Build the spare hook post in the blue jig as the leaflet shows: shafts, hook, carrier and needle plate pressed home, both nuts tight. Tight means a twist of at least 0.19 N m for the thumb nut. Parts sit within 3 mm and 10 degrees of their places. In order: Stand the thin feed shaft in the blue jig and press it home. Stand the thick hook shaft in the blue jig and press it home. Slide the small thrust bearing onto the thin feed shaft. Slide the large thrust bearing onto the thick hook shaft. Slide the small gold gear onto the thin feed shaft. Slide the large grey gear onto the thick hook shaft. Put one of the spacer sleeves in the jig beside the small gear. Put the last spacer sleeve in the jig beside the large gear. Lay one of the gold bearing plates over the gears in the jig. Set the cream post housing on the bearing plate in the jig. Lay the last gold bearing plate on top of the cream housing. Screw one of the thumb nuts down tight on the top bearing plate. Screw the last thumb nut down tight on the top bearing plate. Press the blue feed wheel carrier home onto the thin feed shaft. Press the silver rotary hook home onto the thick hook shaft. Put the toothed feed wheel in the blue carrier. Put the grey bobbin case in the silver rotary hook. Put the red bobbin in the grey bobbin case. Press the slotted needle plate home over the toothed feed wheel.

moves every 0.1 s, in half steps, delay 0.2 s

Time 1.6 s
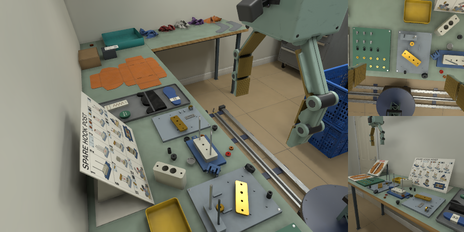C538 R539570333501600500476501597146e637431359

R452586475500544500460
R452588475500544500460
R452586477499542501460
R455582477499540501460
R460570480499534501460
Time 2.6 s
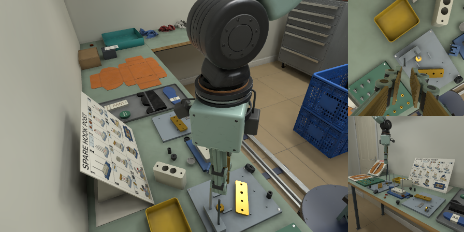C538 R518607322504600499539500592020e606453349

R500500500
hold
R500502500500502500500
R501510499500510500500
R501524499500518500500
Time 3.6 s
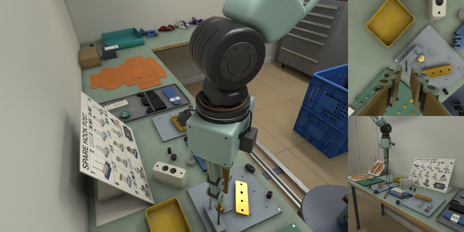C538 R518617322503600498559500581020e602457348

R500536500
R501528499
R501518499
hold
hold
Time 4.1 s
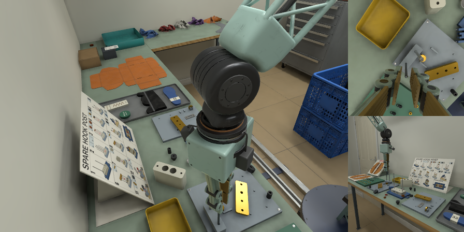C538 R518626322503600498563500578020e599461347

R500500500
R500500500500500500480
hold
hold
hold
hold
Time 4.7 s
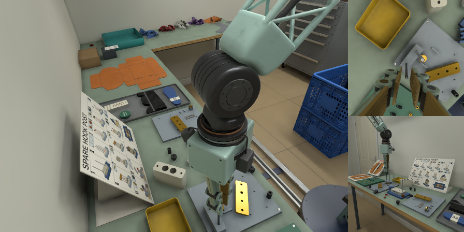C538 R519626322503600498563500578010e599461347

hold
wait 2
R500490500
R501476501
R500452503
R500432506
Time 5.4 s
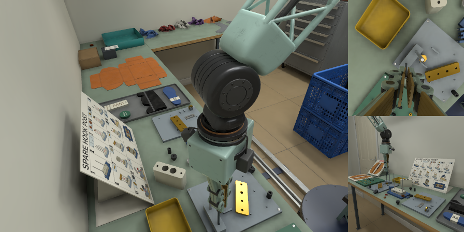C538 R518625322503600498563500578004e600460347

R500412517500504500500
R500398528500506500500
R501392535501508499500
R500396540501508499500
R501410552503510497500
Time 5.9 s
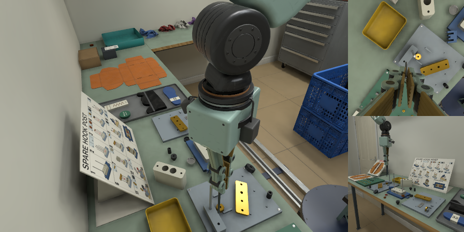C538 R519604326501600497565501576004e611449353

R500428571501514499500
R500460591501520499500
R500486607501522499500
R501502615503524500500
R503500616503524500500
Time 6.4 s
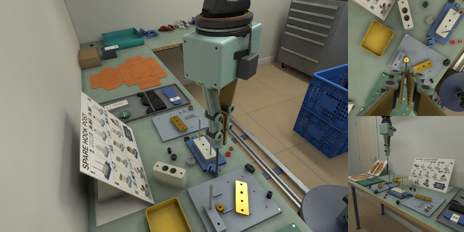C538 R519585344501600498575501566004e619441365

R503498616506524500500
R501500617506524500500
R501502615506524500500
R501508609504524501500
R501542583504518501500
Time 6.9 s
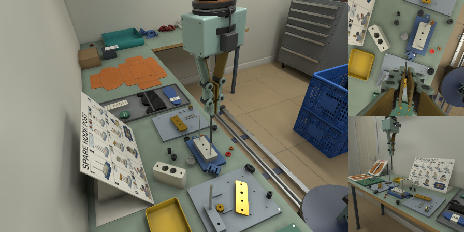C538 R519585375501600498587500549004e620440379

R501580555504512501500
R499608530506506500500
R500610520504504501500
R500600511
R501582507501502501500
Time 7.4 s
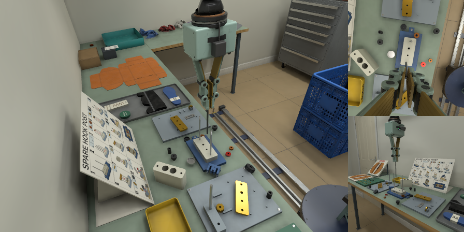C538 R520602392501600499593500537004e611446386

R501556504
R501536501
R500514500
hold
hold
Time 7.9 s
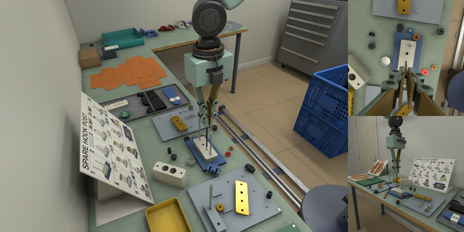C538 R520618394500600500593500536004e604452387

hold
R501506499
R501512499
R500516500
R500516500
R500520500
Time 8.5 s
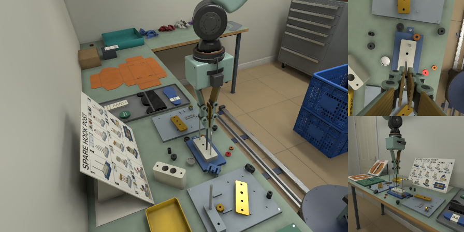C538 R520620393500600500593500536004e603453387

R500526500
R500524500
R500518500
R500512500
R500516500
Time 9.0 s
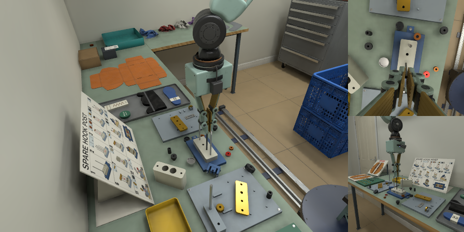C538 R520626393500600500593500536004e600455387

hold
hold
R500508500499500499500
R501504499499500499510
R501502499499500499508
R501502499500500500500
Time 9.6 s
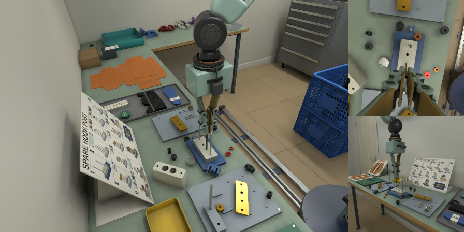C538 R520626393500600500593500536004e600455387

hold
hold
hold
hold
R500492500
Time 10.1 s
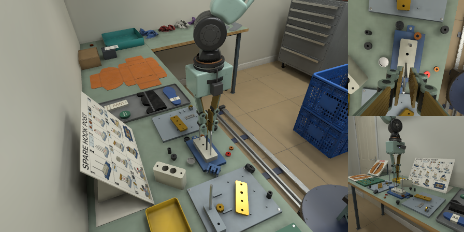C538 R520626393500600500593500536014e600455387

R500482500
R500468500
R499464501
R499470501
R499484501
R499494501
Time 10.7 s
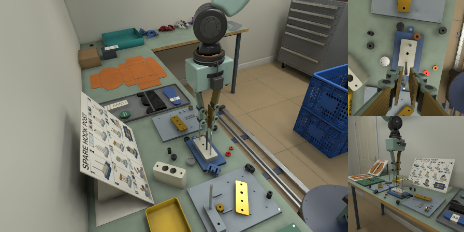C538 R520619393500600500593500536014e604452387

hold
hold
R501502499500500500486
hold
R500500500
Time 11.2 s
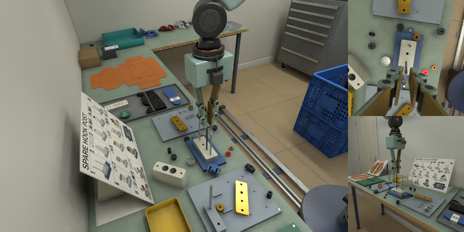C538 R520618394500600499593500536014e604452387

hold
hold
hold
hold
R500508500
R500516500
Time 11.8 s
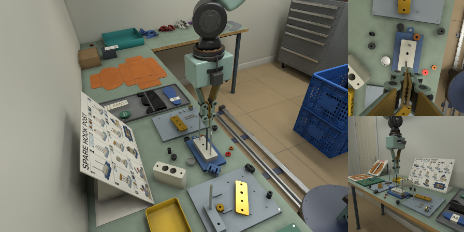C538 R520618394500600500593500536000e604452387

R500520500
R500518500
R500524500
R500528500
R500530500
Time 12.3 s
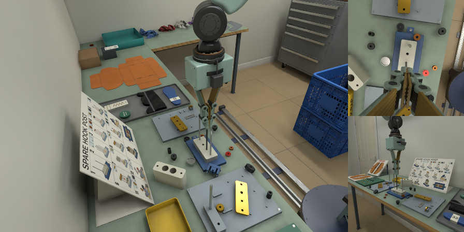C538 R520620394500600500593500536000e603453387

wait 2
R500520500
R500510500
R500486500
R500460494500500500516
R499446470
R496456442
R491480415501500499500
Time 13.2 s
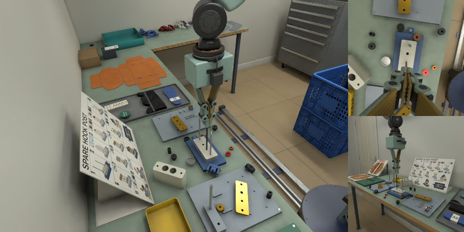C538 R520615393500600499593500536000e607450386

R491494401
R490502394
R490502394
R491502395
R491502395
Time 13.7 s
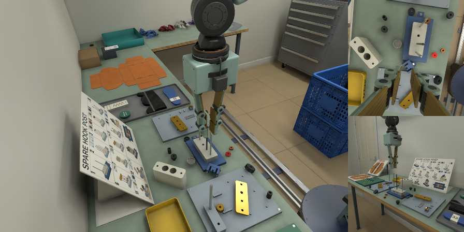C538 R518611369500600501593499536022e607450371

R491502395
R493504400
R493504414
R493502431
R496502453
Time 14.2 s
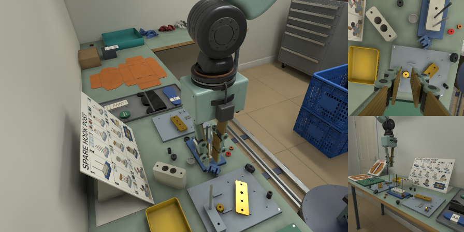C538 R516612342500600501593499536022e605453357

R497500472
R499500487
hold
hold
hold
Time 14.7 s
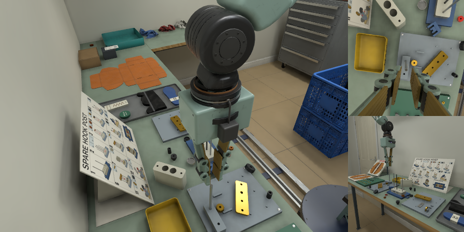C538 R515612332500600501593499536022e604454353

R501510501
R501522501
R501532501
R500536500501500501500
R500536500
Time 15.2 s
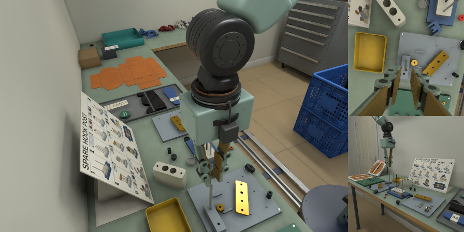C538 R515615333500600500593500536022e603455353

R500534500
R500530503
R501528501
R500522500
R500514500
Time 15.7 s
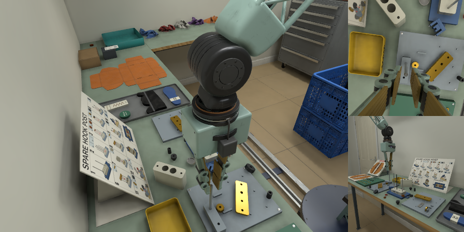C538 R515624333500600501593500536022e599459352

R500506500
hold
hold
R500500500500500500478
hold
hold
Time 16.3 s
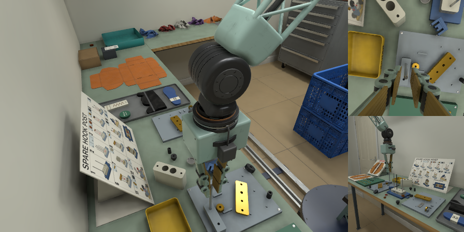C538 R515626333500600501593500536022e598460352

hold
hold
hold
hold
hold
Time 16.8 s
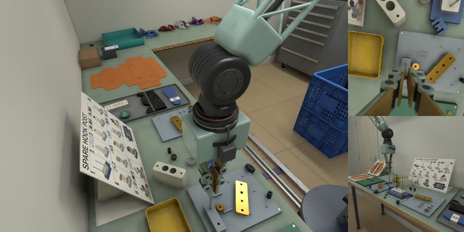C538 R515626333500600501593500536006e598460352

R500488500
R500474500
R500452500
R500438506
R500430534
R503434565
R503442591
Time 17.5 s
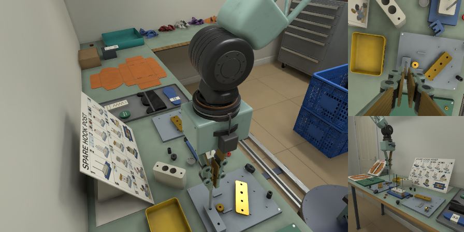C538 R515616334499600501593500536006e604454355

R503448599
R503450602
R503450602
R503448602
R503448602
